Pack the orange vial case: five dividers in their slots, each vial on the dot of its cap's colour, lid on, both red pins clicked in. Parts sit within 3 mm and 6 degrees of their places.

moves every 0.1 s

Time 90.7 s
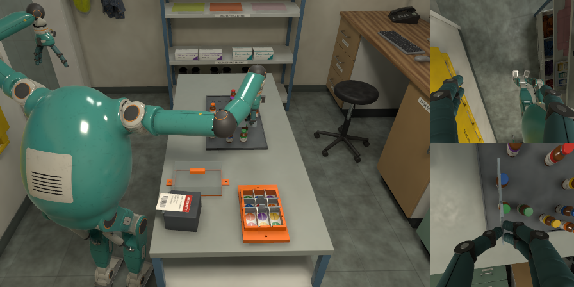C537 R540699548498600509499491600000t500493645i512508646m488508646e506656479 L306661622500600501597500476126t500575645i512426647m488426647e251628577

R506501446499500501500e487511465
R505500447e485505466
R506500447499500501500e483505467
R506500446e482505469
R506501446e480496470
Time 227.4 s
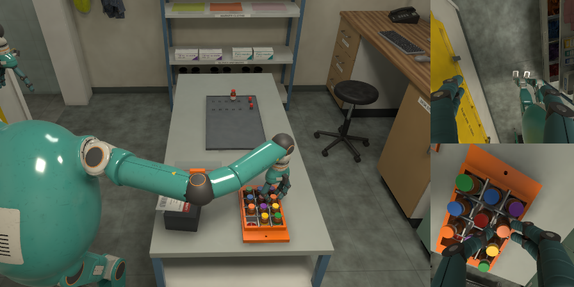C537 R551713452499600501586500551027t500477645i512522646m488522647e489664413 L291661563500600501597500475126t500575645i512426647m488426647e236628518

R500488500
R500481500
R500477500
R500478500e499489502
R500484500
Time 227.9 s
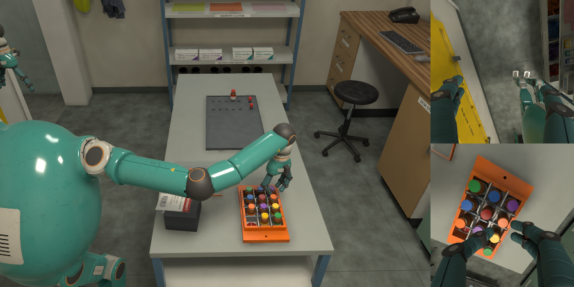C537 R551703452499600501586500551027t500477645i512522646m488522647e489660414 L291661563500600501597500475126t500575645i512426647m488426647e236628518

R500492500
R500497501
R500500500
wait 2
B505500500
B513501500
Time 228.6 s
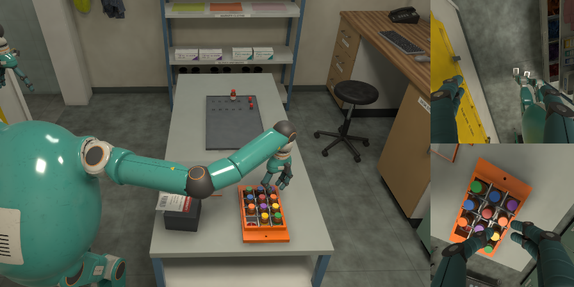C537 R551701452499600501586500551027t500477645i512522646m488522647e489659415 L291661563500600501597500475126t500575645i512426647m488426647e236629519

B523503500
B533504499
B541504499
B549504499
B555505499
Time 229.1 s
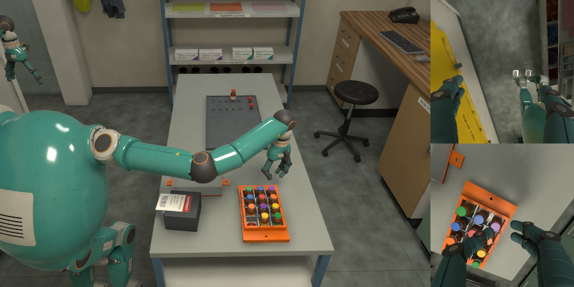C537 R554701470499600502586500551027t500477645i512522646m488522647e492659433 L294661582500600501597500475126t500575645i512426647m488426647e239629537

B561506499
B565507499
B568507499
B569507499
B569506499
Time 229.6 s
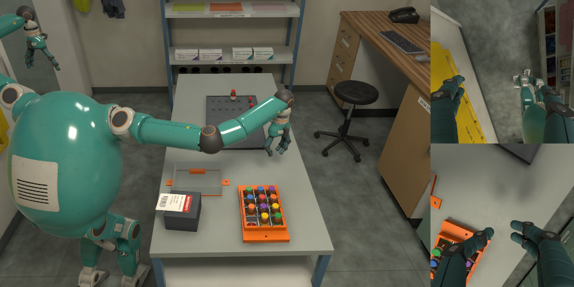C537 R559701501499600501586500551027t500477645i512522646m488522647e497659467 L300661613500600501597500474126t500575645i512426647m488426647e245629573

B568506499
B566506499
B562506499
B557506499
B551505499
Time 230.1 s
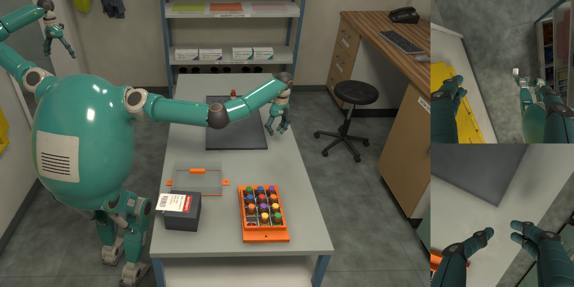C537 R565702539499600501586500551027t500477645i512522646m488522647e503659501 L306661652500600501597500474126t500575645i512426647m488426647e251629607

B543505499
B535504499
B527503500
B518501500
hold
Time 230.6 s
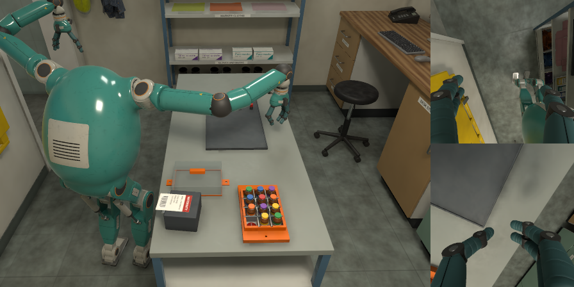C537 R568701555499600501586500550027t500477645i512522646m488522647e505659518 L309661669500600501597500474126t500575645i512426647m488426647e254629625

hold
hold
hold
hold
hold
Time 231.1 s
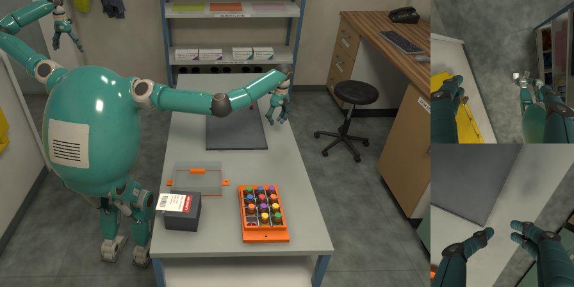C537 R568702555499600501586500550027t500477645i512522646m488522647e505659518 L310661669500600501597500474126t500575645i512426647m488426647e254629625

hold
hold
R495500511500504500500
R489500524500508500500
R484500536500512500500
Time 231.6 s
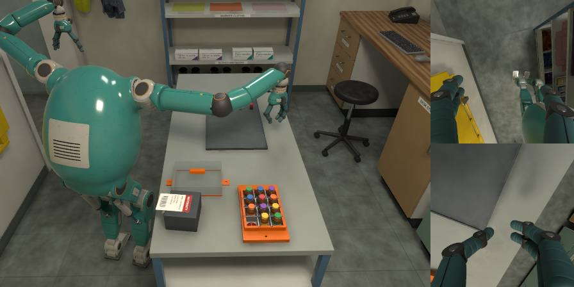C537 R567702559499600501588500547027t500477645i512522646m488522647e506659519 L310661669500600501597500474126t500575645i512426647m488426647e254629625

R480500544500515500500
R477499549500516500500
R477499550500517501500
R477500549500517501500
R478500549500517500500e504484523
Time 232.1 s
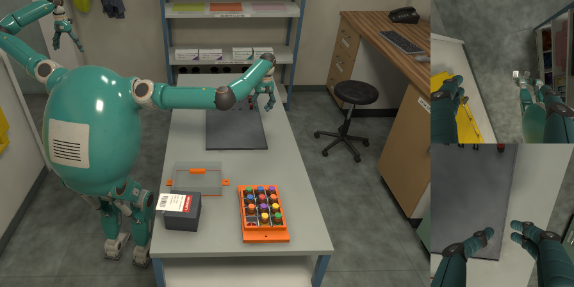C537 R554702586500600501598500518027t500477645i512522646m488522647e508656528 L310661669500600501597500474126t500575645i512426647m488426647e254629625

R478499549500517500500e504480528
R477500549500517501500e502479530
R477500549500517500500
R477500549500517500500
R478499550501517500500
